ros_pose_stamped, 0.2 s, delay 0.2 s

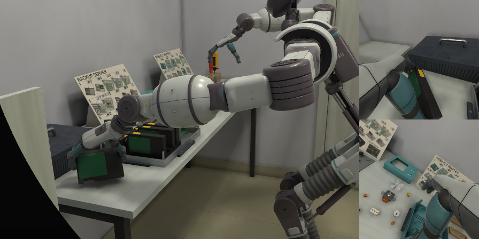R 582 -463 1014, 0 0 -100, 100 0 0, 119, tips 21 -28 143, 30 144 145, 6 145 145. L 673 698 854, 28 -33 -90, -76 -65 0, 119, tips 21 25 145, 30 -140 147, 6 -137 150. Base. Camera -32 1628 1325, 38 -88 -29, -92 -39 -4
right_pose: {position: {x: 0.5818, y: -0.4633, z: 1.0141}, orientation: {x: 0.707, y: 0.707, z: 0.000, w: 0.001}}
right_gripper: {position: 0.1190}
right_thumb: {thumb_x: 0.0214, thumb_y: -0.0283, thumb_z: 0.1431}
right_index: {index_x: 0.0305, index_y: 0.1439, index_z: 0.1448}
right_middle: {middle_x: 0.0062, middle_y: 0.1448, middle_z: 0.1451}
left_pose: {position: {x: 0.6731, y: 0.6982, z: 0.8541}, orientation: {x: 0.884, y: -0.410, z: 0.203, w: 0.091}}
left_gripper: {position: 0.1190}
left_thumb: {thumb_x: 0.0209, thumb_y: 0.0252, thumb_z: 0.1451}
left_index: {index_x: 0.0300, index_y: -0.1400, index_z: 0.1473}
left_middle: {middle_x: 0.0060, middle_y: -0.1369, middle_z: 0.1500}
base: {forward: 0.0000, left: 0.0000, turn_left: 0.000}

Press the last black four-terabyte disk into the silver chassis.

right_pose: {position: {x: 0.5814, y: -0.4636, z: 1.0139}, orientation: {x: 0.708, y: 0.707, z: -0.001, w: 0.001}}
right_thumb: {thumb_x: 0.0218, thumb_y: -0.0284, thumb_z: 0.1432}
right_middle: {middle_x: 0.0062, middle_y: 0.1442, middle_z: 0.1458}
left_pose: {position: {x: 0.6647, y: 0.7068, z: 0.8620}, orientation: {x: 0.846, y: -0.401, z: 0.320, w: 0.146}}
left_thumb: {thumb_x: 0.0206, thumb_y: -0.0028, thumb_z: 0.1521}
left_index: {index_x: 0.0296, index_y: -0.1141, index_z: 0.1549}
left_middle: {middle_x: 0.0059, middle_y: -0.1244, middle_z: 0.1520}
base: {forward: -0.0002, left: 0.0000, turn_left: 0.000}
